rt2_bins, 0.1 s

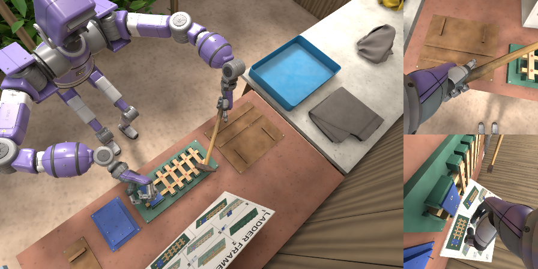R 716 -222 896, 73 -54 -41, 60 80 1, 5, tips 18 33 107, 18 61 108, 6 44 74, -10 40 66. L 637 257 880, -45 -53 -72, -71 -28 64, 0, tips 65 -96 79, 22 -39 63, 6 -41 52, -12 -41 47. Base. Camera 902 -226 1770, -23 37 -90, 75 65 8

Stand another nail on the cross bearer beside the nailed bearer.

0 118 111 125 128 128 124 243 128 128 128 128 128 128 128 128 128 128 128 128 128 128 128 128 128 128 255 128 128 128 128 128 128 128 128 128 128 128 128 128 128 128
